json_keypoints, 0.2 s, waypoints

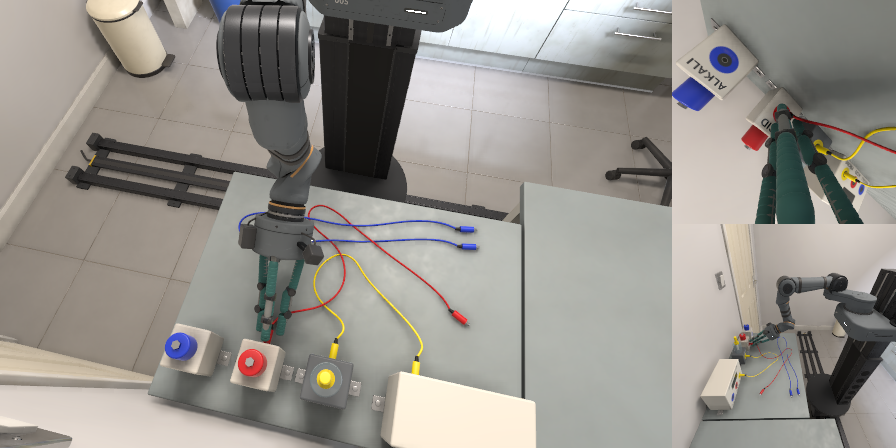R 690 -34 54, 84 2 -54, -54 -3 -84, 26. Base. Camera 769 105 722, -41 -9 -91, -22 97 0
{"arm": {"points": [588.5, -37.3, 118.8, 702.0, -33.8, 73.8, 677.2, -35.0, 34.8]}, "base": [0.0, 0.0, 0.000]}

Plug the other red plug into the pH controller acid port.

{"arm": {"points": [577.6, -34.6, 137.1, 691.1, -30.1, 92.1, 666.3, -31.4, 53.1]}, "base": [0.0, 0.1, 0.000]}
